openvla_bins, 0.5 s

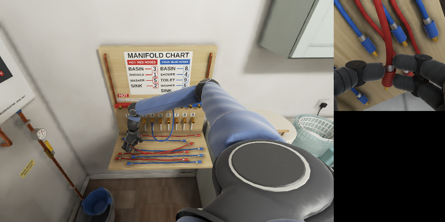R -256 266 1120, -19 73 65, -57 46 -68, 9, tips 0 -17 158, 15 13 160, -15 15 160. Base. Head -48 37. Camera 968, 0 -80 -60

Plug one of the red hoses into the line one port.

112 88 142 130 185 168 0 128 128 128 128 128 128 128 128 128 128 128 128 128 128
